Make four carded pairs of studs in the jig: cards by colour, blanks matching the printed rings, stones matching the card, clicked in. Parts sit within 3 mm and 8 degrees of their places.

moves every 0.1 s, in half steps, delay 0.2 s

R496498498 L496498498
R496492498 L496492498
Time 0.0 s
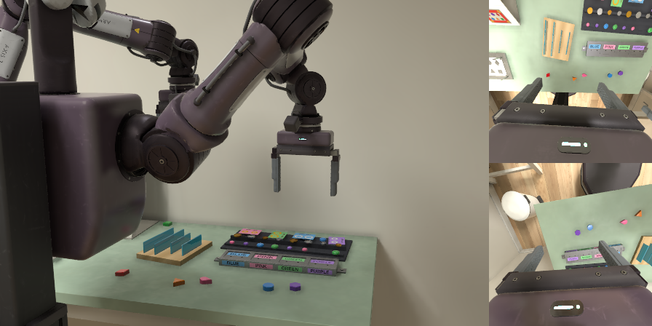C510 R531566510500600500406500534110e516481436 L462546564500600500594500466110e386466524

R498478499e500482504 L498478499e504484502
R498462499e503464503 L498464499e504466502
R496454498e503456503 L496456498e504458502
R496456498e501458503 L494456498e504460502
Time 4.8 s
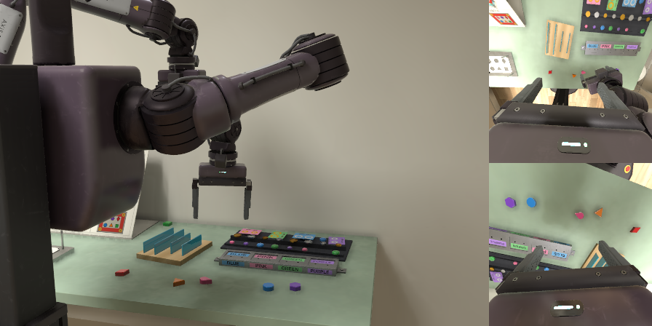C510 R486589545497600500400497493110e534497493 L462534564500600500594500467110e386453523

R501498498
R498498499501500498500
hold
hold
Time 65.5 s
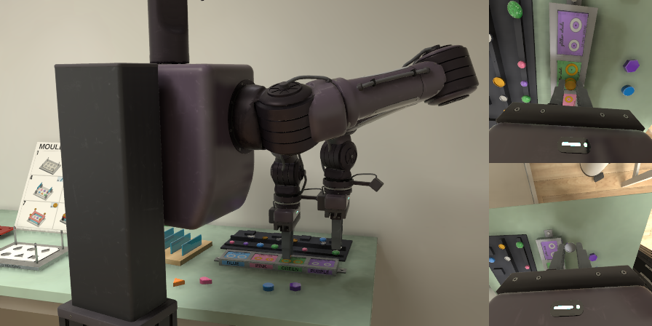C510 R553604533500600500472500404022e588505476 L526619556501600500472500404022e460519574

hold
L496500498
L496496498
L496496500
L494496499
L494498499
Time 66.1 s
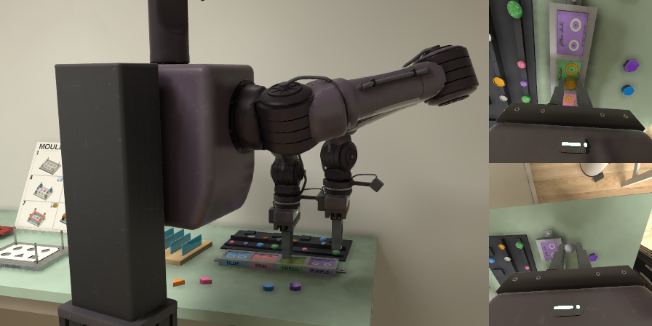C510 R553605534500600500472500404022e588505476 L526618556500600500472500404022e460519574

L496500500
L498504499
L498506499
hold
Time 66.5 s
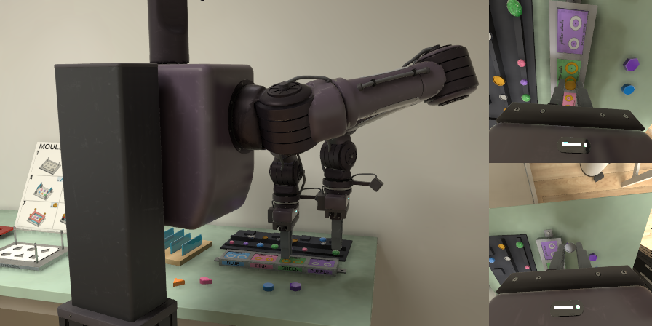C510 R553604534500600500472500404022e588505476 L525619556501600500472500404022e460519574

hold
L496500498
L498496499
hold
L501496498
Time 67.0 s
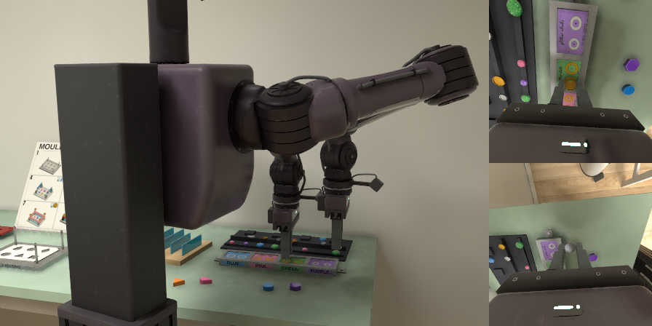C510 R553605534500600500472500404022e588505476 L526619556500600500472500404022e460519574

hold
L499500497
L498504499
L498508499
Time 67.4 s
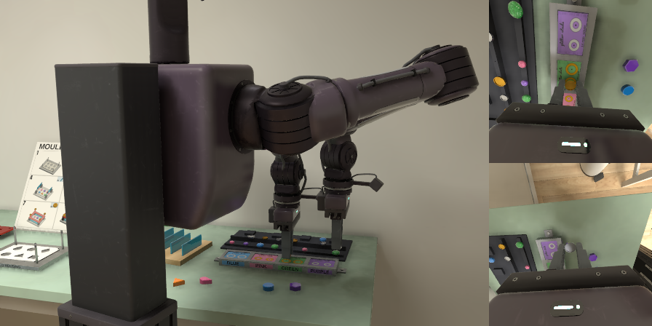C510 R553604534500600500472500404022e588505476 L526618556500600500472500404022e460519574

hold
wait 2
L496500498
L496496500e504490495
Le503490497
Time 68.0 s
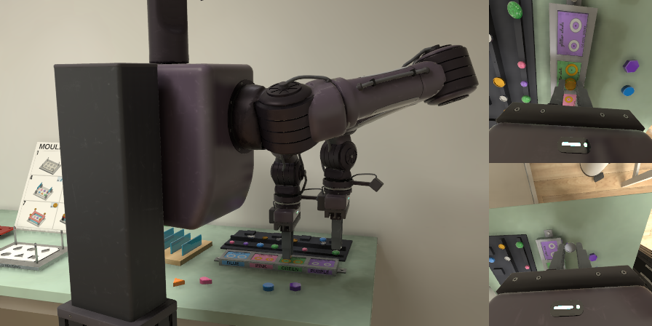C510 R553605534500600500472500404022e588505476 L526619556500600500472500404022e461519574

L496496500
hold
L496502500
L496504498
